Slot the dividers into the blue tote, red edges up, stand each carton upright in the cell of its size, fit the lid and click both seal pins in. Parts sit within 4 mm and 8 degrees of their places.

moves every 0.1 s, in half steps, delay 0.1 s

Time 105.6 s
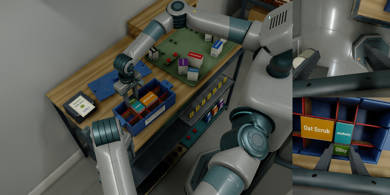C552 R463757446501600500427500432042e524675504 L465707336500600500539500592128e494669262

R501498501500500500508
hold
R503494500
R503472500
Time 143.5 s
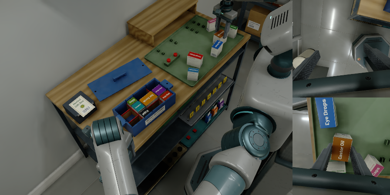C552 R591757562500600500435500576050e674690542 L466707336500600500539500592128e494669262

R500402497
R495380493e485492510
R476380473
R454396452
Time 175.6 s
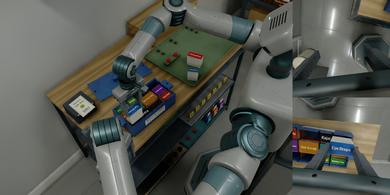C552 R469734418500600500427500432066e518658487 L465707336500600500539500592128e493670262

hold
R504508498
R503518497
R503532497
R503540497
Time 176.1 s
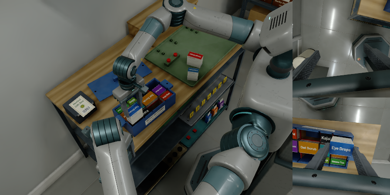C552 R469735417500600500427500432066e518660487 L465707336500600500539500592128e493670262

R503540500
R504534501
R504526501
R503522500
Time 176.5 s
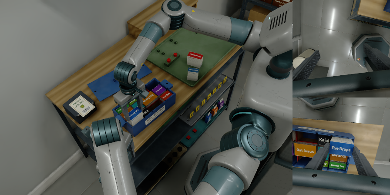C552 R469742417500600500427500432066e517663487 L465707336500600500539500592128e493670262

R503538500
R503554500
R504548501
hold
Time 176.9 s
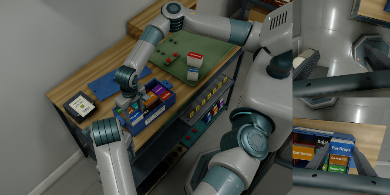C552 R469749417500600500427500432066e516668487 L465707336500600500539500592128e493670262

R503508500
hold
hold
hold
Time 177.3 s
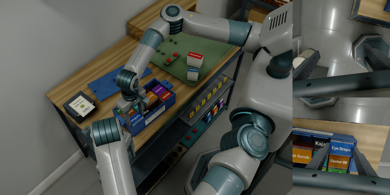C552 R469751417500600500427500432066e516668487 L465707336500600500539500592128e493670262

R501498501500500500508
hold
hold
hold
R506484505
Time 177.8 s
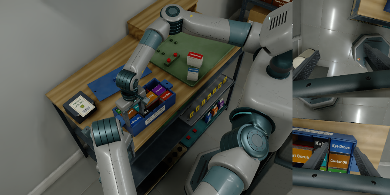C552 R469751417500600500427500432074e516669487 L465707336500600500539500592128e493670262

R510458512500502500500
R527446536500502500519
R549454570500504500500e535464571
R570472601500506500500e554472604
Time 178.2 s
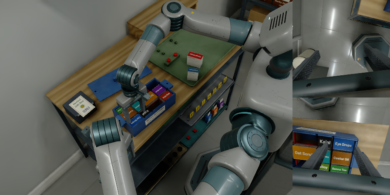C552 R472745422500600500426500432093e519664492 L465707336500600500539500592128e493670262

R582488620499506499500e565480618
R586494625499506499500
R588496625499506499500
R588498625500506500500
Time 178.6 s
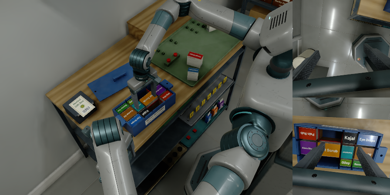C552 R484743441499600499424499435093e531661512 L465707336500600500539500592128e494670262

R588498625501508499500
R588500628
R588498628501506499500e610500602
R590500627500506497500e615498593
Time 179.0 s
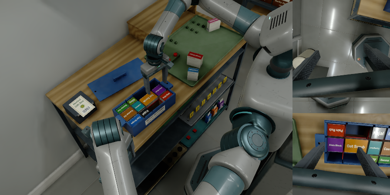C552 R498743462499600500422499438093e547661530 L465707336500600500539500592128e494670262

R588498625501508499500
R588498625501508499500
R588498625
R587498627500506500500
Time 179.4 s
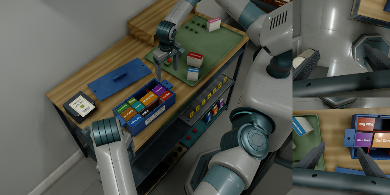C552 R512743482500600500419500441093e568662545 L465707336500600500539500592128e494670262

R587500627500506500500e645514561
R588500625500508500500e645514550
R588498625e646514540
R588498625501506499500e647520533
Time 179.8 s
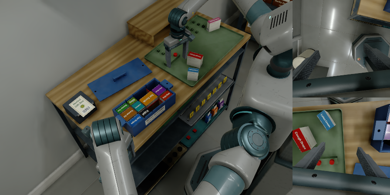C552 R525743503499600499417499444093e592664554 L466707336500600500539500592128e494670262

R588498625501506499500e645522523
R588500625501508499500e642524514
R588500625501508499500e636524506
R587500624
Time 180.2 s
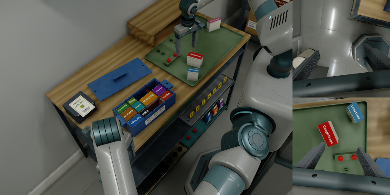C552 R539743523500600499415499447093e617668558 L466707336500600500539500592128e494670262

R587498624501506499500
R587498627501506499500
R587498627500508500500
R588500625500508500500
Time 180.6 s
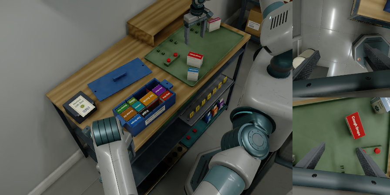C552 R552743544500600499413499450093e636673556 L466707336500600500539500592128e494670262

R587500624
R587500624501506499500
R587498624503506500500
R587498624503508500500
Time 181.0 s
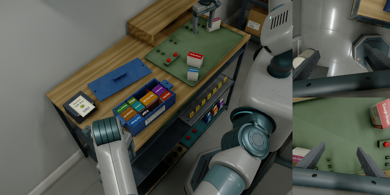C552 R566743564500600499412499453093e650677553 L466707336500600500539500592128e494670262

R588498625503508500500
R587502624501508499500
R587508624501506499500
R573522606501506499500
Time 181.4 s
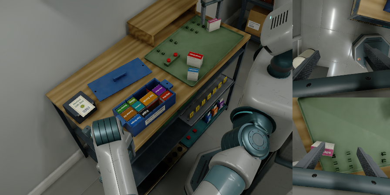C552 R579744584500600499410499457093e657680550 L466707336500600500539500592128e494670262

R555540579
R533542547
R516530523
R506514508
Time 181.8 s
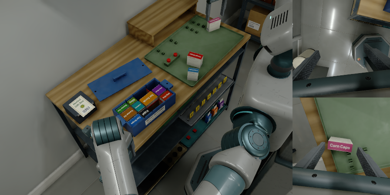C552 R586750595500600499409500458093e658680550 L466707336500600500539500592128e494670262

hold
hold
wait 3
R500498497
R498498496
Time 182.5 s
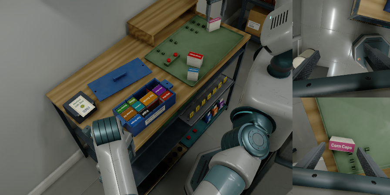C552 R587751595500600499409500458093e658680550 L466707336500600500539500592128e494670262

hold
hold
R500496497
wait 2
R501510499501500501497
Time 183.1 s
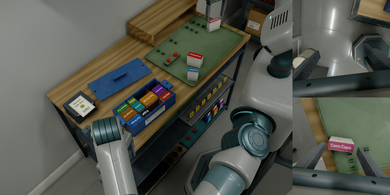C552 R586751595500600499409500458093e658680550 L466707336500600500539500592128e494670262

R501522499
R501530499500500500497
R501530499
R501520499500500500497
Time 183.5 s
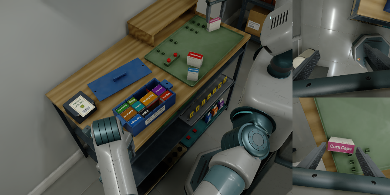C552 R586754595500600500409500458087e658681550 L466707336500600500539500592128e494670262

hold
R501502499501500501497
hold
R501498499500500500497
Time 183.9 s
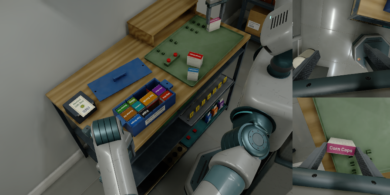C552 R586756595500600500409500458081e658681550 L466707336500600500539500592128e494670262

hold
R501498499500500500497
hold
hold
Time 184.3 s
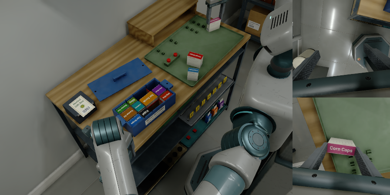C552 R586756595500600500409500458078e658681550 L466707336500600500539500592128e494670262

R501494499
R501470499
R500438500
R500402497
R495380490
